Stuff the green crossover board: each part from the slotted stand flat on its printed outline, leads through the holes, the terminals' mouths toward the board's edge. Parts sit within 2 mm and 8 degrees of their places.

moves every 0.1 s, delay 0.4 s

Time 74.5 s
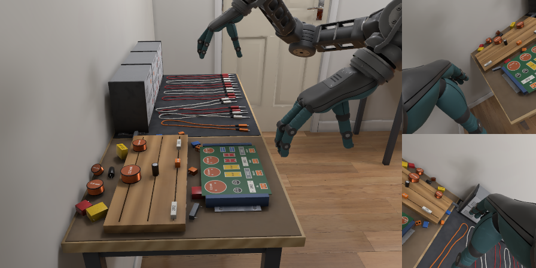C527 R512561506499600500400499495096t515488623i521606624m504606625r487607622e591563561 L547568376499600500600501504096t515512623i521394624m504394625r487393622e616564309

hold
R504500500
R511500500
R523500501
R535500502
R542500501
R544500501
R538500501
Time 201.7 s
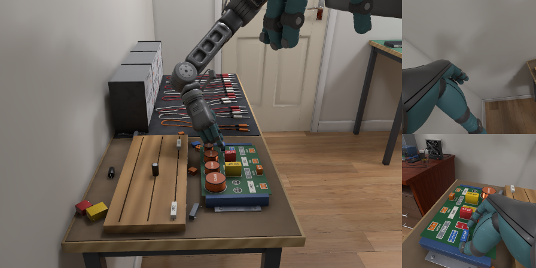C527 R509612463547588500500500400021t515522624i515572625m507543574r490540566e532528551 L529513335499600500590501544096t515512623i521394624m504394625r487393622e618509302

R475501513503518510500t500503499i500496499r500500499
R475501512503518509500t500502500i500499500r500499500
R474500513504517509500t500503500i500495499r500500499
R474501513504517509500t500508499i501491498m500500498r500500497
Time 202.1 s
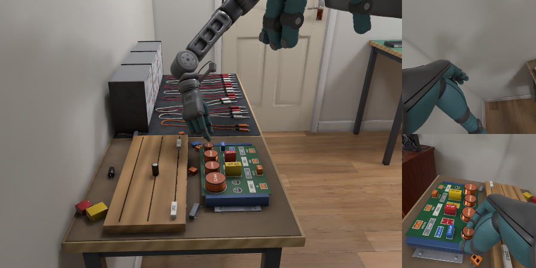C527 R499610468536593494478503403014t515526624i515567625m507543574r490540566e533520556 L529513335499600500590501544096t515512623i521394624m504394625r487393622e618509301

R474501512505517509500t500498500i500501500m499501501r500501500
R475501511505517509500t500498501r500500501
R475500510505517509500r500500502
R475501511506518508500e518519500
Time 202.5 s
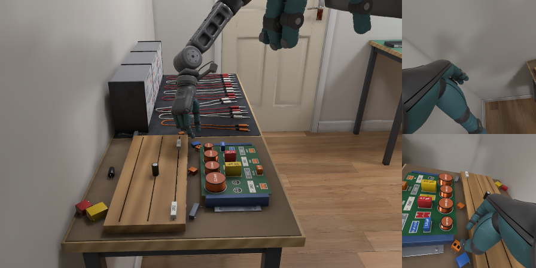C527 R489611473522597492454503411010t515529624i515564625m507543574r490540565e532514559 L529513335499600500590501544096t515512623i521394624m504394625r487393622e618509301

R474501511507518507500e523529496
R473502511507518507500
R472501512508518507500
R473502512508518506500
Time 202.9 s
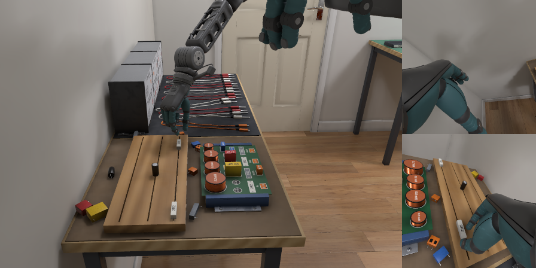C527 R478611477509599494434501425012t515528625i516565625m506544575r490540566e535516560 L529513335499600500590501544096t515512623i521394624m504394625r487393622e618509301

R473501511509518506500
R473501510509517506500
R473501510509517505500
R473501510509517505500
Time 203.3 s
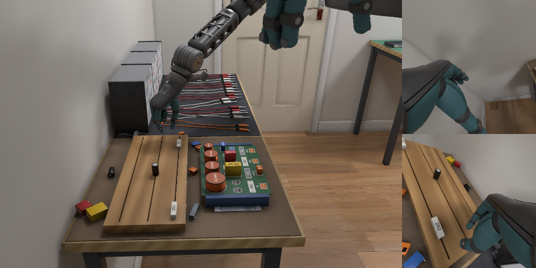C527 R466612482499600503417501444012t515528625i516565625m506544575r490540566e543529556 L529513335499600500590501544096t515512623i521394624m504394625r487393622e618509302

R472501510510517504500
R473501509510517504500
R473502510509517505500
R476507509508515504500
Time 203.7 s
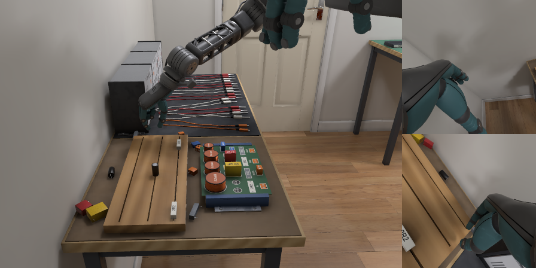C527 R455612487495599515406500466012t515528625i516565625m506544575r490540566e545540547 L529513335499600499590501544096t515512623i521394624m504394625r487393622e618509302

R481513508507512503500
R489516504505507502500
R495516502
R500511501
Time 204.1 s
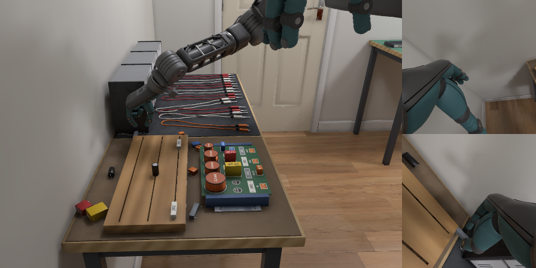C527 R445613492494596529401497489012t515528625i516565625m506544575r490540566e541549535 L529513335499600499590501544096t515512623i521394624m504394625r488393622e618509302

hold
R500500500
hold
hold
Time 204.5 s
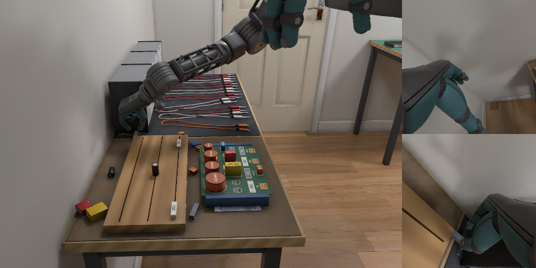C527 R441619493496594534400496498012t515528625i516565625m506544575r490540566e539552529 L529513335499600499590501544096t515512623i521394624m504394625r487393622e618509302

R500505500500501500500
R501510501501501499500
R501512500
R501510500
R500506500
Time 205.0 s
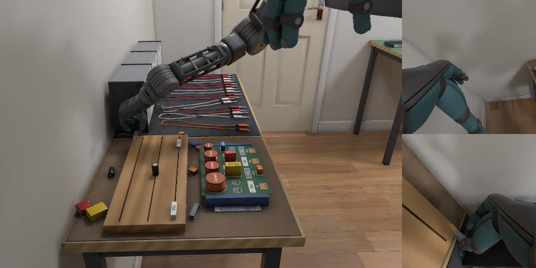C527 R440620494495594535400496498012t515528625i516565625m506544575r490540566e539552529 L529513335499600500590501544096t515512623i521394624m504394625r487393622e618509302

hold
hold
Rt500506500i500496501
Ri501492501
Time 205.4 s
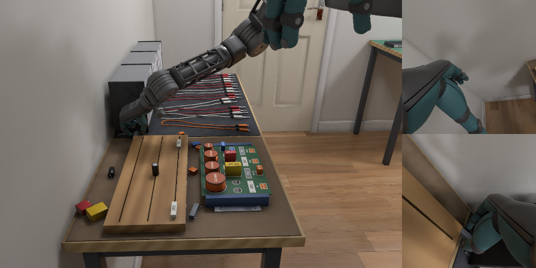C527 R441624494496594535400497499012t515528625i516565625m506544575r490540566e539553527 L529513335499600500590501544096t515512623i521394624m504394625r487393622e618509302

Rt500506500i500495500
Rt500502499i500497499
Rt500507498i500494498m500499499r500500499
Rt501512496i502489496m501500497r500500497
R500499500t501515495i502486495
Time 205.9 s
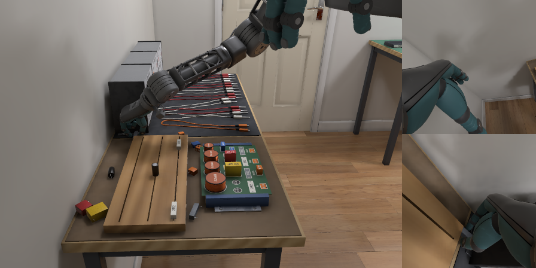C527 R441624494496594535400497499005t515533625i516560626m506544575r490540566e539553527 L529513335499600500590501544096t515512623i521394624m504394625r487393622e618509302

R500492500m500500497r500500497
R500484500m500500497r500500497e498495509
R500481501m500500497
R500483500m500500497r500500497
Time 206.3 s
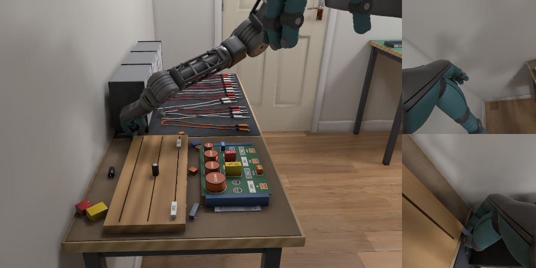C527 R441624494496593535400497499000t515535624i516558625m506544573r490540564e539553527 L529513335499600500590501544096t515512623i521394624m504394625r487393622e618509302

R500490499
Rm500500497r500501497
R500500500
hold
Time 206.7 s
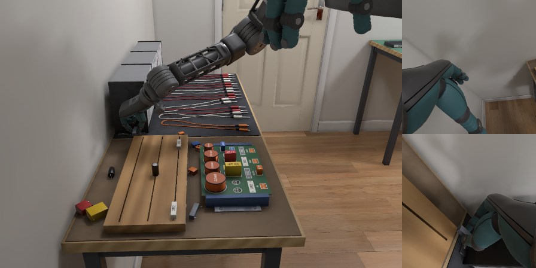C527 R441618494496593535400497499000t515536624i516558625m507544569r490540561e539551531 L529513335499600500590501544096t515512623i521394624m504394625r487393622e618509301

Rm500500497r500501498
R501494498
R502484494500501500500
R506480482500503500500
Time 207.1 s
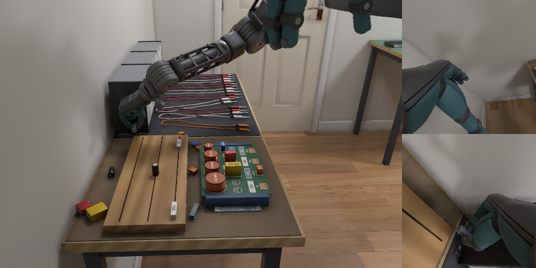C527 R441616494496593535400497499000t515536624i516558625m507544566r490541557e539551531 L529513335499600500590501544096t515512623i521394624m504394625r487393622e618509301

R512484466499506500500
R518492451499509500500
R520497446499510500500
R520498444499510501500e498516459
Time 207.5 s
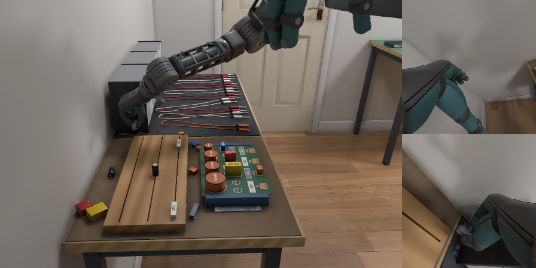C527 R442611491497593535400497500000t515536624i516558625m507544564r490542556e539551530 L529513335499600500590501544096t515512623i521394624m504394625r487393622e618509301

R520499445499510501500e498513458
R521499444499510501500e498511455
R521499444499510500500
R521499444499510500500
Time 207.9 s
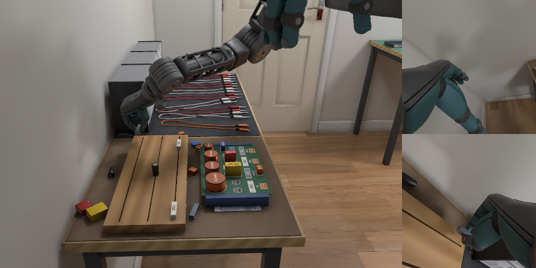C527 R450609471501594534401496513000t515536624i516558625m507544564r490542556e539558516 L529513335499600499590501544096t515512623i521394624m504394625r487393622e618509302

R521499445498510500500
R521499445498510501500
R521499445499510501500
R520499444499510501500
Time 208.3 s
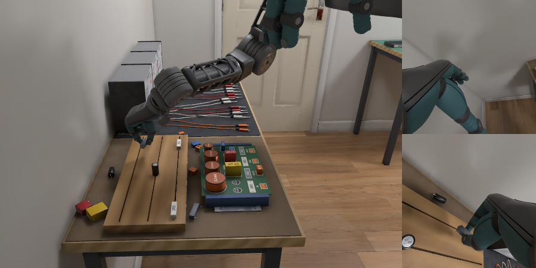C527 R459609448505595532404496527000t515536624i516558625m507544564r490542556e538562497 L529513335499600499590501544096t515512623i521394624m504394625r488393622e618509302

R520499444499510500500e493489452
R518505451499509500500e486486463
R514515464499507500500e483485473
R509522479499505500500e486488483
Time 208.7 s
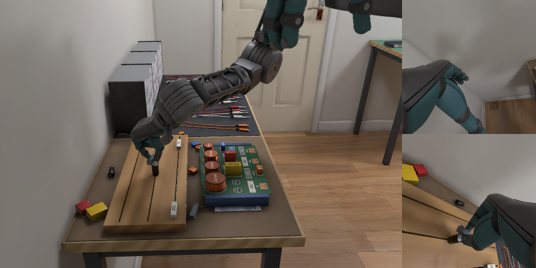C527 R468609426509595529409496541000t515536624i516558625m507544564r490542556e540561477 L529513335499600499590501544096t515512623i521394624m504394625r487393622e618509302

R504522491e489492492
R500518498e491495499
R499513501e493497501
R500508501t501507498i501493498e496498501
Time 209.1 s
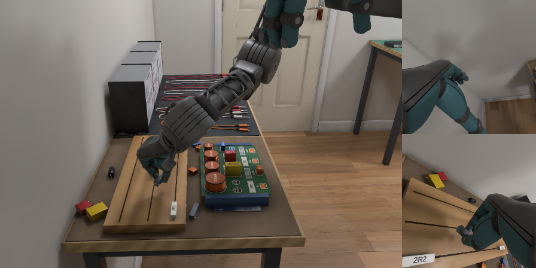C527 R474613410511596527413496550000t515536624i516558625m507544564r490542556e534556464 L529513335499600499590501544096t515512623i521394624m504394625r487393622e618509302

Rt500499500i500499500e498500501
Rt500498500i500502500
Rt500496500i499504500
Rt501496500
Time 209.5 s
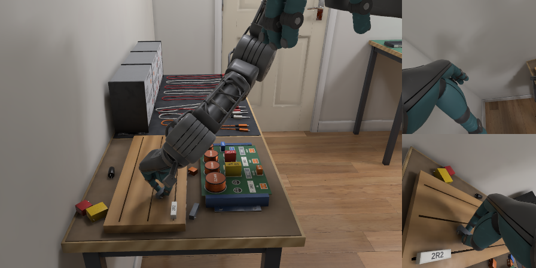C527 R474619409511596526414496550000t515536624i516558625m507544564r490542556e531554464 L529513335499600500590501544096t515512623i521394624m504394625r487393622e618509302

hold
Rt501497500
hold
Rt500498500
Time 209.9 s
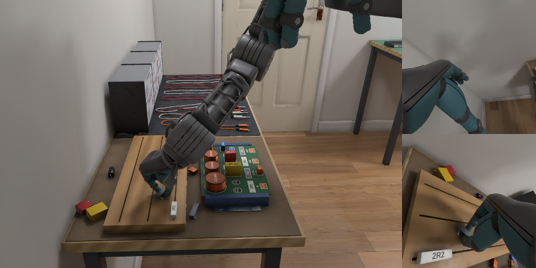C527 R474619409512596526414497550005t515533624i515562625m507544564r490542556e531554464 L529513335499600500590501544096t515512623i521394624m504394625r487393622e618509301

Rt500498501
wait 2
R501493500498498501500
R501487500496495501500t501493501i500505500m500500502r500499502
R500488502494491501500t500482500i500518500r500499505
R500494502492487501500t500482500i500519500m500499507r500498507
R501498502490484501500m500500506
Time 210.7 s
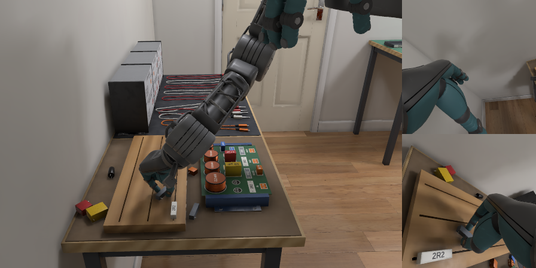C527 R474619409511596526414497550008t515531624i515563625m507544564r490542556e531555465 L529513335499600500590501544096t515512623i521394624m504394625r487393622e618509302

R502500502489483501500m500500506r500499505
R501500503488483501500m500500504
R500500502488484501500
R500500502488484501500
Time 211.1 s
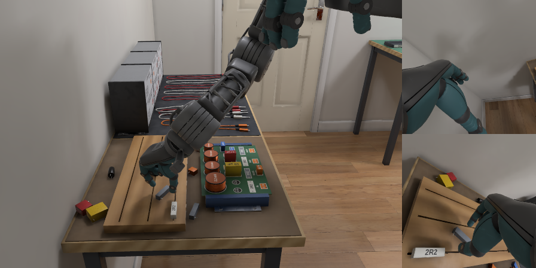C527 R474615409507598518407499538033t515514625i515580626m507543568r490540562e532558476 L529513335499600500590501544096t515512623i521394624m504394625r487393622e618509301

R500500502488484500500
R500500503488483500500r500500501e498496535
R499500503488483500500
R499499502489483499500
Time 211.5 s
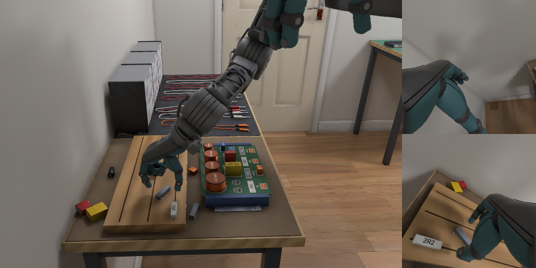C527 R474615409503600503401502515037t515511624i515582625m507543573r490540565e534560491 L529513335499600500590501544096t515512623i521394624m504394625r487393622e618509301

R499500502489484498500
R499500502488484497500m500500501
R498500503488484496500
R498500503489483496500
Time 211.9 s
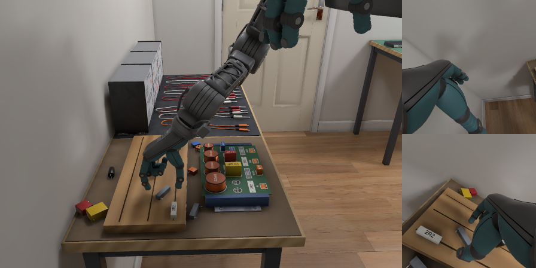C527 R474615410503599487400502491037t515511624i515582625m507543574r490540566e533558504 L529513335499600500590501544096t515512623i521394624m504394625r487393622e618509302

R498500502490483495500
R498500501490483494500
R497500502490484494500
R497500502490484493500
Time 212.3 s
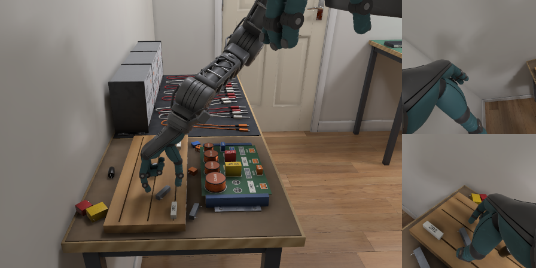C527 R474614410512596474405503468037t515511624i515582625m507543574r490540566e529554514 L529513335499600500590501544096t515512623i521394624m504394625r487393622e618509302

R498501502490484492500
R497500502491484492500
R497501501491484492500
R497500500491483492500
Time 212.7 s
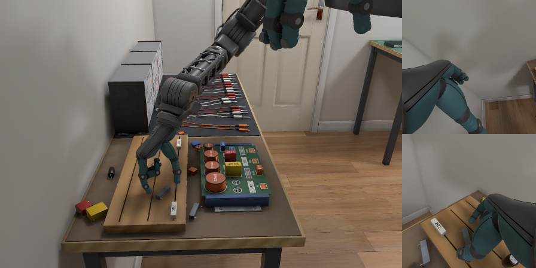C527 R474614410526590466416504446037t515511624i515582625m507543574r490540566e521547519 L529513335499600500590501544096t515512623i521394624m504394625r487393622e618509302

R498500499490483492500
R499499499491484493500
R499501499492486494500
R499503499494490496500
